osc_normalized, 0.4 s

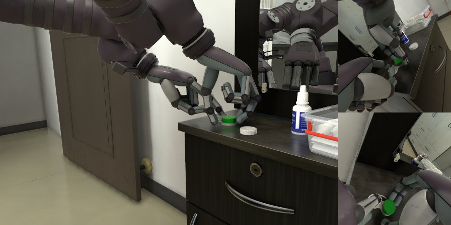R 674 -435 639, 5 -1 -100, 67 -74 4, 36, tips 16 17 140, 22 70 141, 6 67 141, -9 32 69, -22 32 61. L 684 -338 611, 10 -25 -96, -38 88 -27, 0, tips 35 -88 105, 25 -122 138, 5 -31 67, -9 -29 61, -21 -31 56. Camera 92 -680 789, 81 54 -21, 55 -84 -4

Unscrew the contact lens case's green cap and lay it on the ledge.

[0.006, 0.005, 0.001, 0.007, 0.011, -0.352, 0.41, -0.007, 0.000, -0.001, 0.000, -0.012, -0.002, 0.000, 0.000, 0.000, 0.000, 0.000, 0.000, 0.000, 0.000, 0.000, 0.000, 0.001, 0.000, 0.000, 0.000, 0.000, 1.00, 0.000, 0.000, 0.000, 0.010, 0.023, 0.002, 0.000, 0.000, 0.000, 0.000, 0.000, 0.000, 0.000, 0.000, 0.000]
